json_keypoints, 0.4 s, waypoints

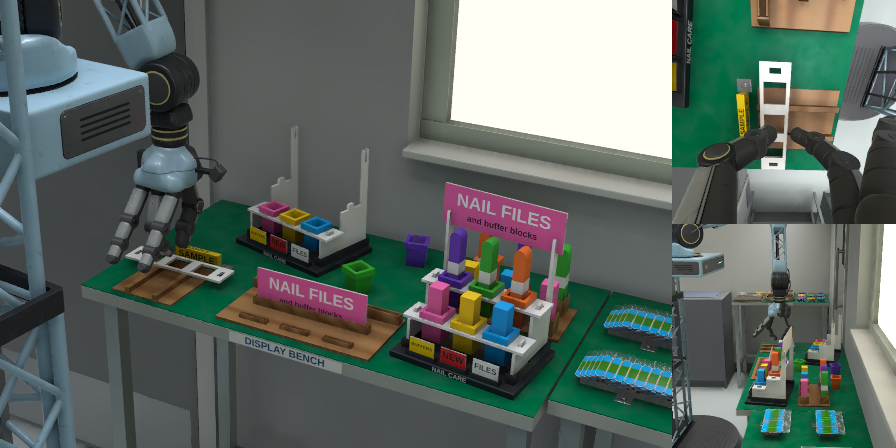R 476 115 849, -2 -2 -100, -100 -7 2, 17, tips 0 -22 176, 30 122 160, 0 18 178, -30 124 158. Camera -756 -956 1605, 78 48 -41, 53 -85 2
{"arm": {"points": [477.5, 117.0, 969.0, 493.9, 116.4, 848.7, 457.2, 113.7, 849.3], "thumb": [0.0, -21.6, 175.7], "index": [30.3, 121.6, 159.7], "middle": [0.0, 18.5, 177.9], "ring": [-30.3, 123.6, 158.0]}}

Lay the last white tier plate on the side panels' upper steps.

{"arm": {"points": [474.2, 118.9, 956.3, 488.3, 119.4, 836.0, 455.1, 116.9, 836.7], "thumb": [0.0, -20.6, 175.7], "index": [30.3, 124.7, 156.7], "middle": [0.0, 17.4, 177.6], "ring": [-30.3, 124.8, 157.6]}}
